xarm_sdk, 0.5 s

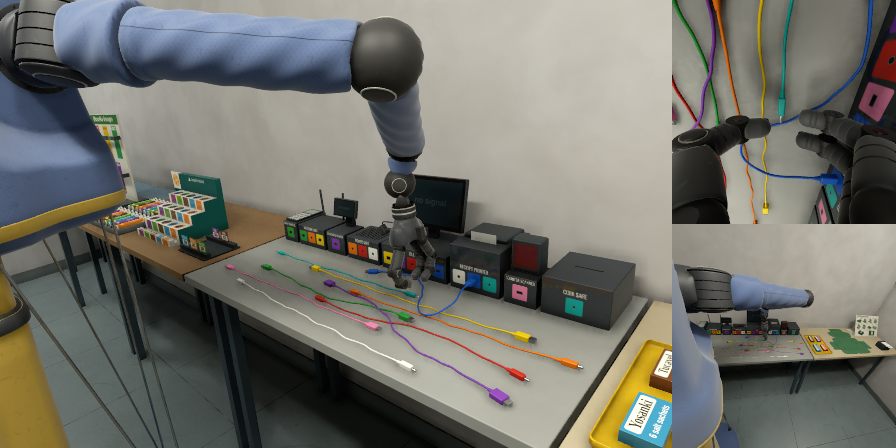R 611 -628 41, -2 -11 -99, 98 -17 0, 31, tips 0 -27 159, 15 26 160, -15 26 160. Base. Camera -368 -1119 570, 77 56 -31, 57 -82 -9
arm.set_servo_cartesian([610.6, -628.1, 40.9, -180.0, 6.6, 80.0])
arm.set_gripper_position(172)
arm.move_thumb(0.0, -27.3, 158.6)
arm.move_index(15.2, 26.1, 160.0)
arm.move_middle(-15.2, 25.9, 160.0)
base.move(0.0, 0.0, 0.0)

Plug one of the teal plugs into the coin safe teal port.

arm.set_servo_cartesian([610.4, -618.4, 25.9, -179.9, 6.5, 80.1])
arm.set_gripper_position(119)
arm.move_thumb(0.0, -23.2, 157.6)
arm.move_index(15.2, 21.2, 159.0)
arm.move_middle(-15.2, 21.0, 159.0)
base.move(0.1, 0.0, 0.0)
